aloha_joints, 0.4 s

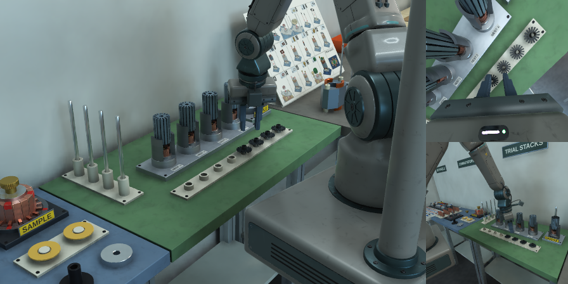R joints 28 34 16 120 -33 22 49, 507 -124 854, 13 -8 -99, -55 -84 0, 26. Torso joints 521. Camera -407 765 1407, 69 -58 -43, -65 -76 -1
[0.484, 0.597, 0.285, 2.094, -0.583, 0.377, 0.854, 0.23, 0.521]

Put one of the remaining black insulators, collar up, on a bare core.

[0.472, 0.647, 0.216, 2.084, -0.631, 0.305, 0.860, 0.23, 0.521]
